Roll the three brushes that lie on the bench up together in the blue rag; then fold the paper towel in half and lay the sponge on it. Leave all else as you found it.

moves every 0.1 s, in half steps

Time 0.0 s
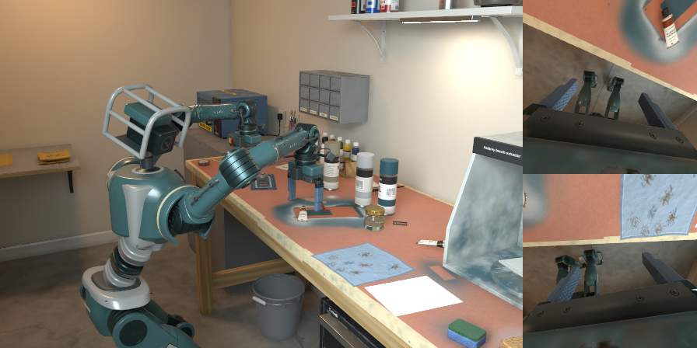C516 R532630605499600500559500419110e487584546 L487623690500600500559500419110e421582723

hold
R500498500 L500498500
R500490500e500490500 L500490500e500490500
R500478500e500478500 L500480500e500478500
R500468500e500468500 L500468500e500468500
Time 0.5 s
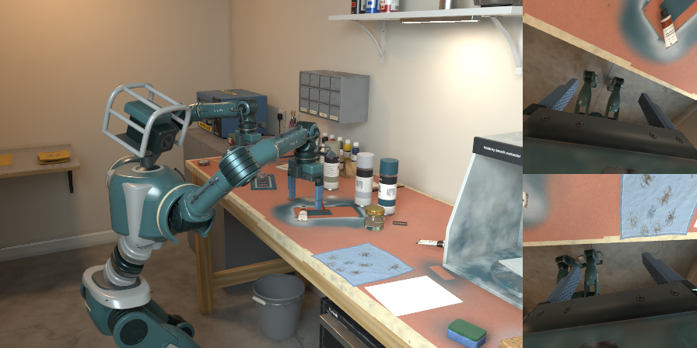C516 R532628605499600500559500419110e487582546 L487621690500600500559500419110e421580723

R500462500e500462500 L500462500e500462500
R500454500e500456502 L500452500e500456498
R500448500e498454502 L500448500e500454498
R500448500e498454502 L500450500e500456498
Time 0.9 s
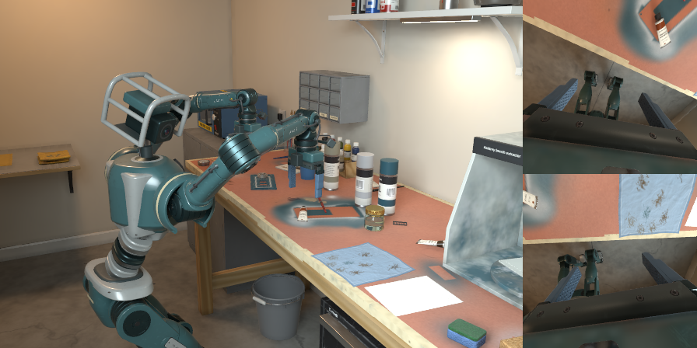C516 R532618605499600500559500419110e487573546 L487611690500600500559500419110e421571723

R500454500e500456500 L500454500e500458500
R500458500e500458500 L500456500e500458500
R500462500e500458500 L500460500e500458500
R500460500e500458500 L500460500e500458500
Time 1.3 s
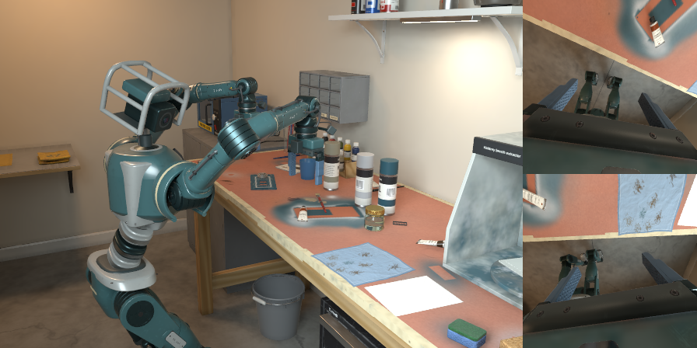C516 R532609605499600500559500419110e487564546 L487602690500600500559500419110e421562723

R500460500e500458500 L500460500e500458500
R500456500e500458500 L500458500e500458500
R500458500e500458500 L500460500e500458500
R500456500e500458500 L500456500e500458500
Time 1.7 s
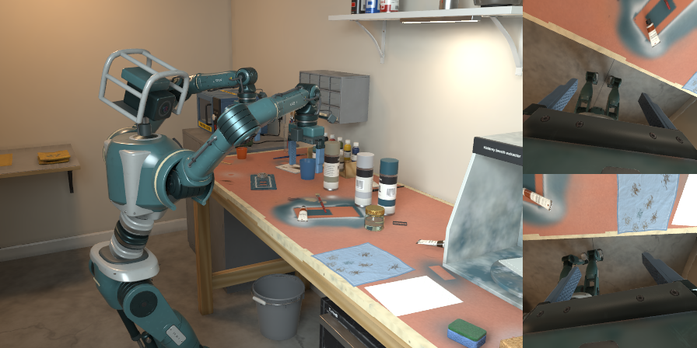C516 R532600605499600500559500419110e487555546 L487593690500600500559500419110e421553723

R500460500e500458500 L500458500e500458500
R500458500e500458500 L500458500e500458500
R500460500e502458500 L500460500e500458500
R500460500e502458500 L500460500e500458500
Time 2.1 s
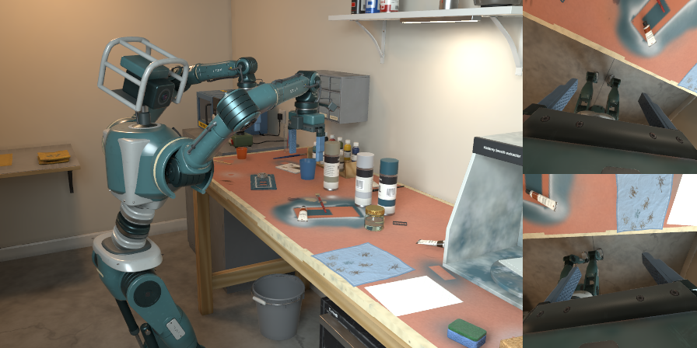C516 R532591605499600500559500419110e487546546 L487584690500600500559500419110e421544723

R500460500e500458500 L500460500e500458500
R500460500e500458500 L500460500e500460500
R500458500e500460500 L500458500e500460500
R500458500e500460500 L500458500e500460500
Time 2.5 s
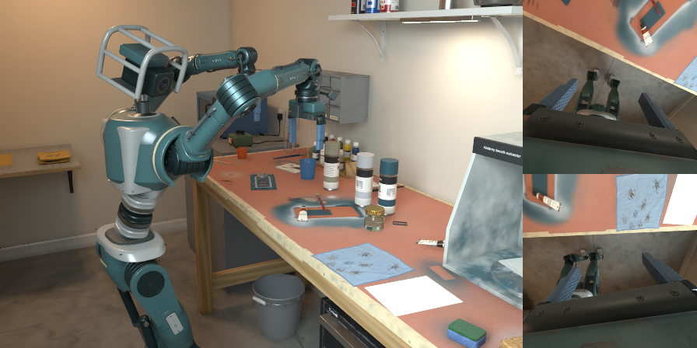C516 R532583605499600500559500419110e487538546 L487576690500600500559500419110e421536723

R500458500e500460500 L500458500e500460500
R500460500e500460500 L500460500e500460500
R500462500e500460500 L500462500e500460500
R500470500e502462498 L500470500e500462502
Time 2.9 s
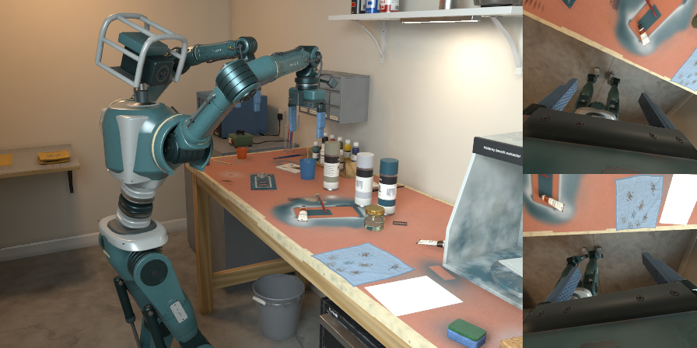C516 R532574605499600500559500419110e487529546 L487567690500600500559500419110e421527723

R500478500e502468496 L500478500e500468504
R500488500e502482498 L500488500e500482504
hold
hold
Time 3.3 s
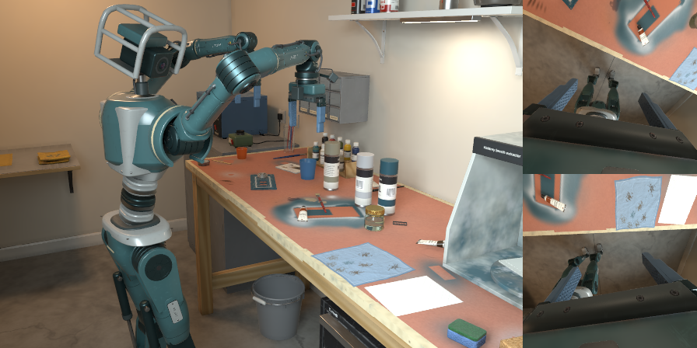C516 R532571605499600500559500419110e487525546 L487565690500600500559500419110e421523723

hold
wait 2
L502500498
L504502494496496498500
L507506485492490497500
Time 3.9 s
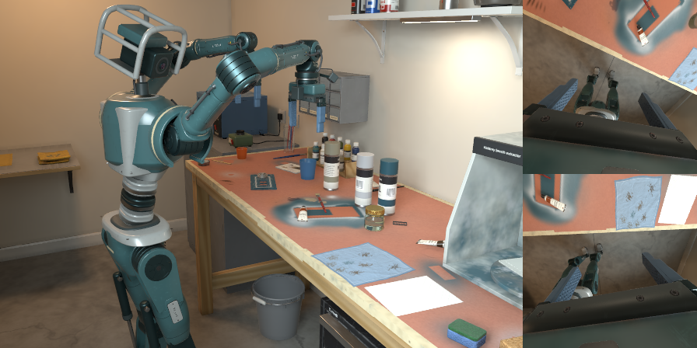C516 R532571605499600500559500419110e487525546 L487565689501600499560499420110e421523723

L509508479488486495500
L512508471483482493500e496500502
R500500500 L516506465479478491500e494498502
L517504457473474492500e494500506
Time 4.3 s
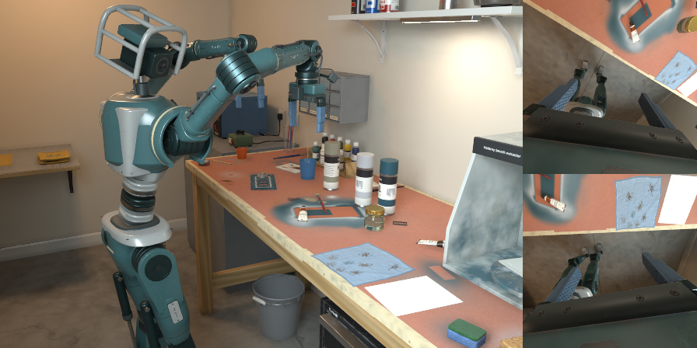C516 R532571605499600500559500419110e487525546 L490566684506599488569487429110e421524724

L519500449467470492500e495504512
L520494442459464493500e493506515
L522482436452462495500e491508517
L522468434444458498500e487510521
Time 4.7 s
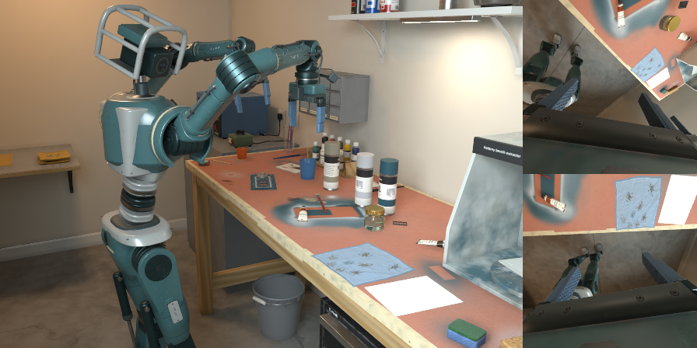C516 R532571605499600500559500419110e487525546 L494565672517592464583467455110e419525727

L522452434436456500500e486512525
L524436440428452505500e484514529
L526420448422450509500e482516529
L529408462417448514500e480516531
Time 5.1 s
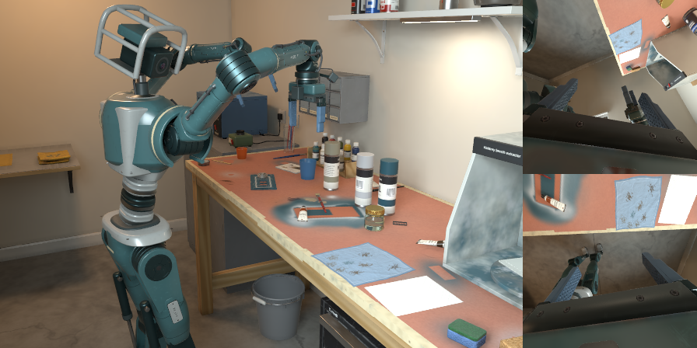C516 R532571605499600500559500419110e487525546 L499552659533566432591459504110e416527732

L531398478411448520500e478518532
L534390500406446527500
L536390522402448533500
L539394547398448537500
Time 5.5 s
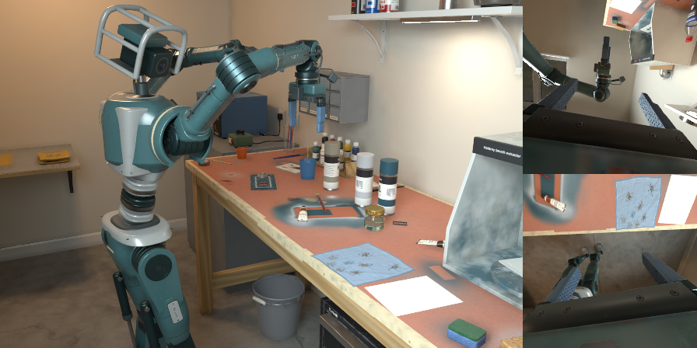C516 R532571605499600500559500419110e487525546 L506530658554522419583498555110e412531739

L539404571394450539500
L539418594393450541500
L536438614391452544500
L529460628389454546500
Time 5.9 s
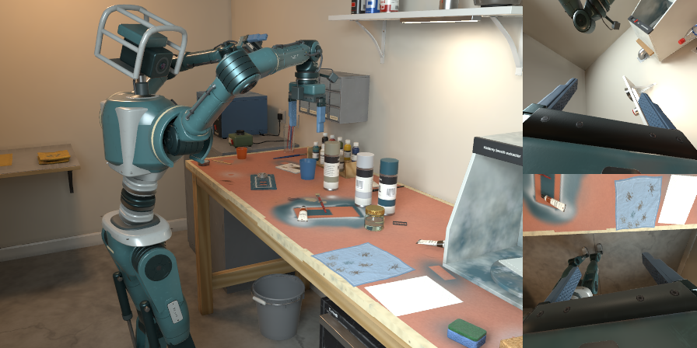C516 R532571605499600500559500419110e487525546 L514513677580486441552566555110e406535745

L524486639389456544500
L514512643391456544500
L502538646393454541500
L486556643394452539500
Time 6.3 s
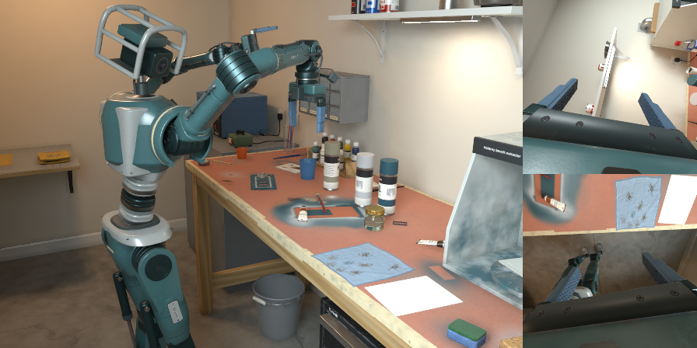C516 R532571605499600500559500419110e487525546 L517515706597484484515599495110e399541750

L471574638398452539500
L455586629404452539500
L440596614410450538500
L425600597416450536500
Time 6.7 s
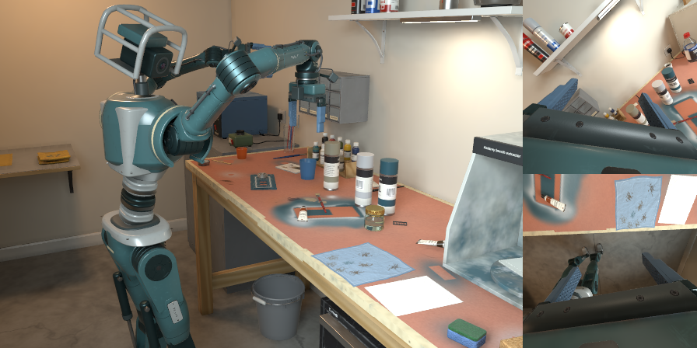C516 R532571605499600500559500419110e487525546 L508532733597514521503575433110e391546754

L415602578422454537500
L408600560430458537500e457528513
L403594543438460536500e461528511
L402586527446462536500e464520506
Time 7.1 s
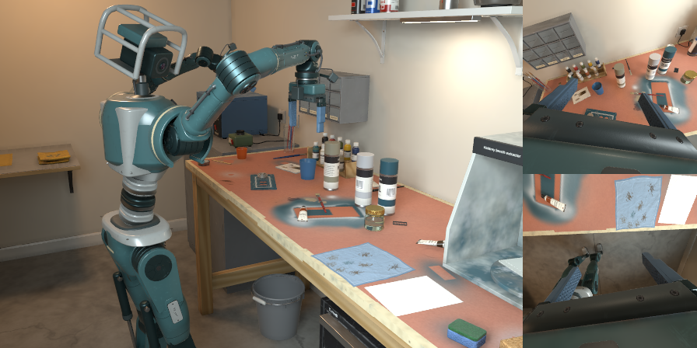C516 R532571605499600500559500419110e487525546 L489553746580551532515534407110e381552757

L405574513452466535500e470516504
L408564504458470533500e470518504
L416556500464476531500e472514502
L424546497470478528500e476512502
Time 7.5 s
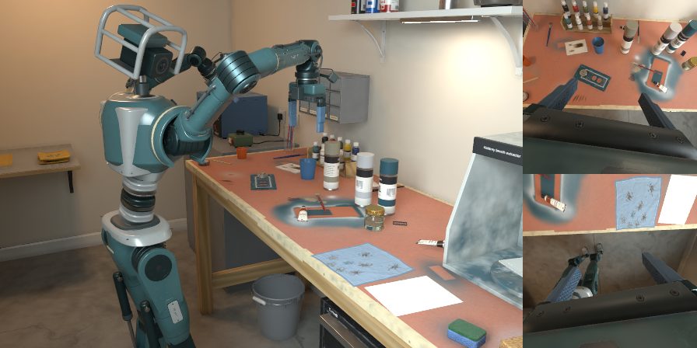C516 R532571605499600500559500419110e487525546 L469567748558577527531509405110e374556758

L431534493476482526500e482510501
L443526492481486521500e484510501
L456520495487490517500
L468514496491492513500
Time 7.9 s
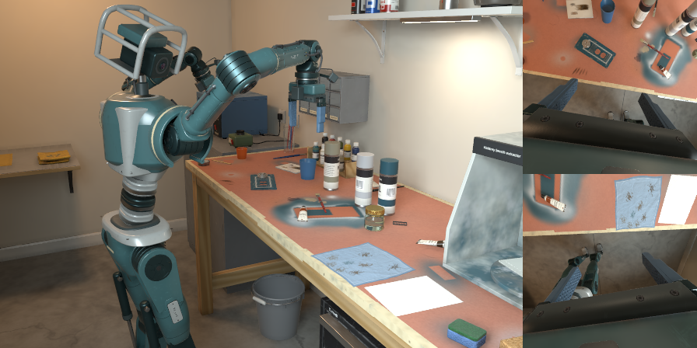C516 R532571605499600500559500419110e487525546 L457573747543588520540501409110e370558758

L480508497494494506500
L490504499496498502500
hold
hold
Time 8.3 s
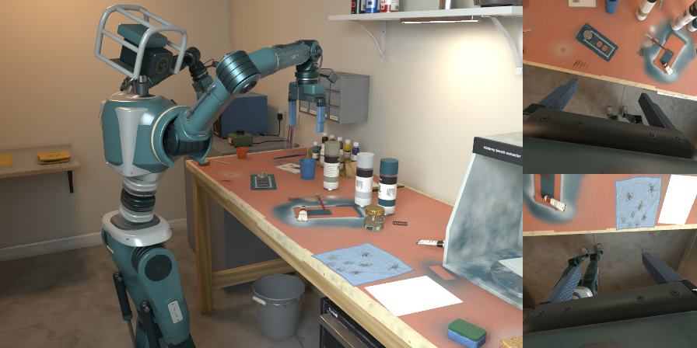C516 R532571605499600500559500419110e487525546 L454574746540590518543499409110e369558758

hold
hold
R500500498
R502500494502504500500
R503498488504506500500
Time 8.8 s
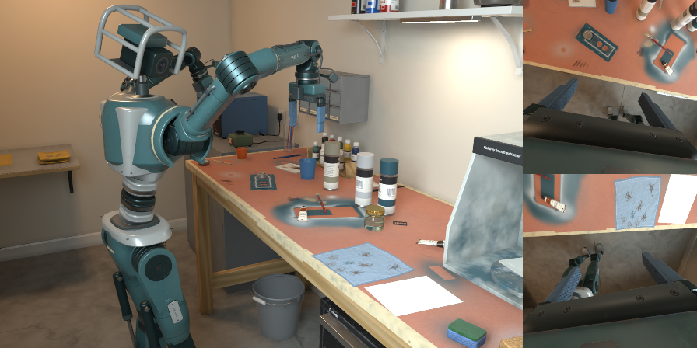C516 R533571604499600501557501418110e487525545 L454574746540590518542500409110e369558758

R505498482508510499500
R504498478510512499500
R506500474510514497500
R506502472512516499500
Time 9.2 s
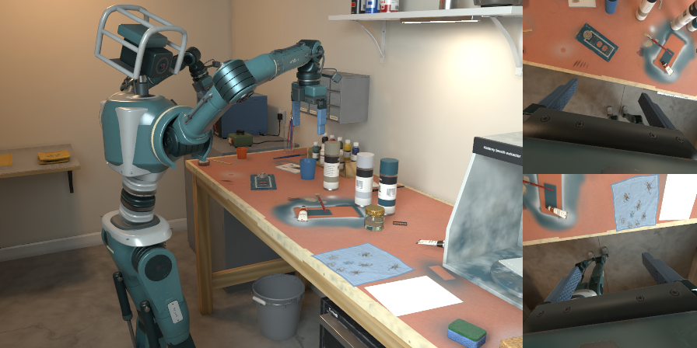C516 R534571599501600507550506414110e485530540 L454574746540590518542500409110e369558758

R506504472514518499500
R506508472516520501500e497552460
R506510474518520501500e499562460
R506514478520520503500e504566466
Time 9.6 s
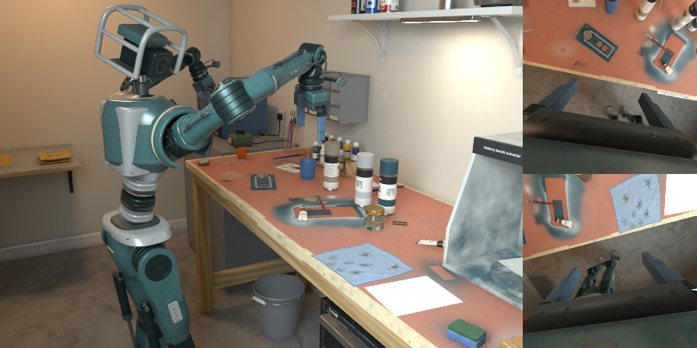C516 R535572594502598520537518409110e484540532 L454574746540590518542499409110e369558758

R507518485520518505500e506570470
R508520495520516505500e512574477
R509520507522516504500e517576485
R507520520522514506500e524576494
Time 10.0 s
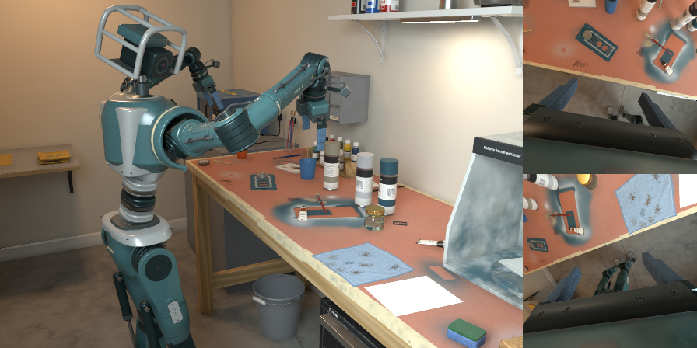C516 R537576593502594535525534409110e487556526 L454574746540590518542499409110e369558758

R504516532521510507500e532574506
R503514544519506507500e543576515
R502512558518502505500e548572531
R499508572516498505500e555562542
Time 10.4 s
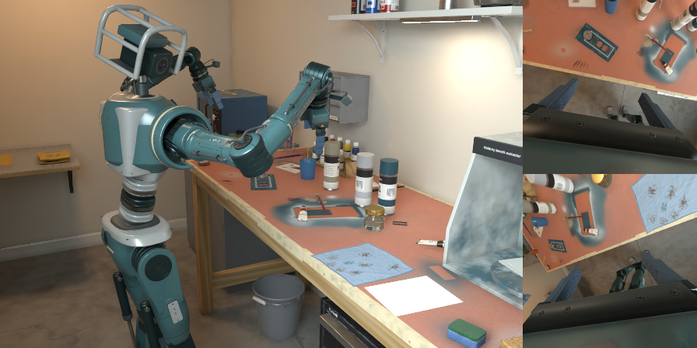C516 R537579604500588548520547414110e495571530 L454574746540590518542500409110e369558758

R494504583512494505500e560552554
R488496593508490501500e563534566 L500500500
R483488599504490498500e561520572
R479484610502488496500e562508584
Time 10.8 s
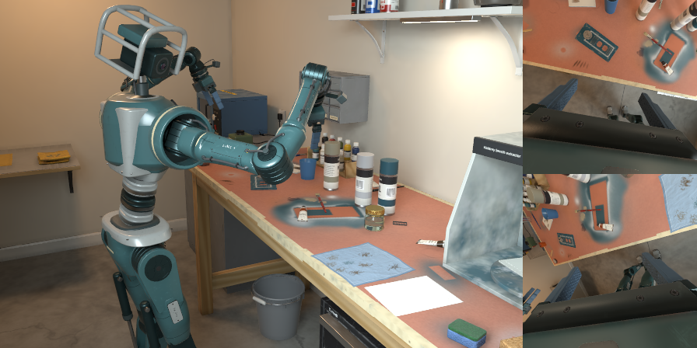C516 R534578623496586552525551418110e507580543 L454574746540590518542500409110e369558758

R480490620500486496500e561498596
R479500628496484494500e555488602
R475502630491484491500e547476607
R466498625489484485500e537464606 Le498498500
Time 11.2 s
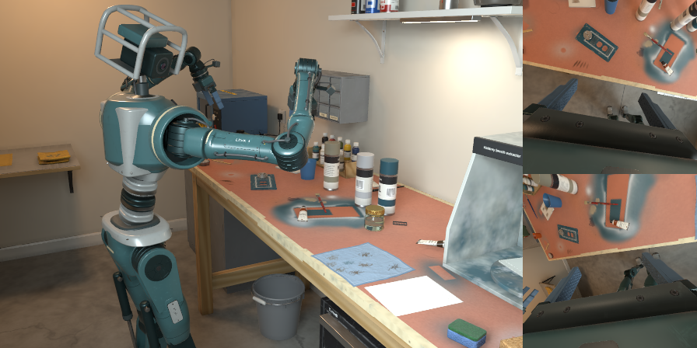C516 R529578650495588547537545419110e519577564 L454574746540590518542500409110e369558758

R462496615487486481500e527456602 Le496500500
R459494603487488479500e517450597
R458492593486490477500e506442592
R460492583486490473500e500444580
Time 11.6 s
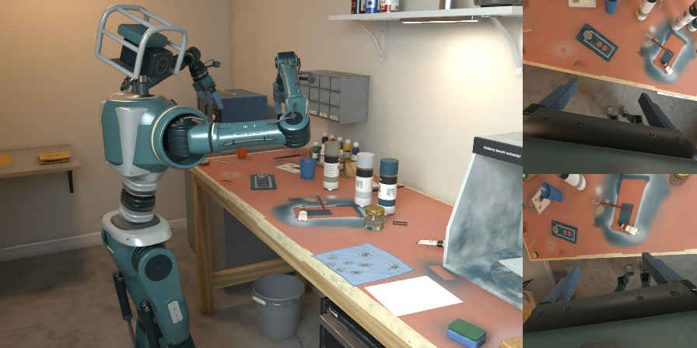C516 R521577671506593537550529419110e523567585 L454574746540590518542500409110e369558758

R463492571488492473500e493446573
R468492562490494473500e488448563
R472494552490496475500e484450555
R477494544490498477500e481454549
